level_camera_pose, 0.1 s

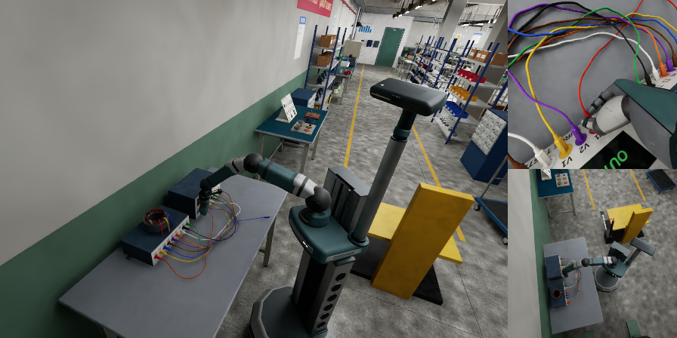R -215 1053 1231, -8 75 66, -15 65 -75, 3, tips 18 35 123, 16 62 125, 7 45 63. Base. Camera 1108, 4 51 86, 100 -8 0
R446763558492575566485565425003t500500500i500500500m500500500 B500500500

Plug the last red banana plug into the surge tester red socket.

R449763557492575566485564425000t497502501i499498501m499499512
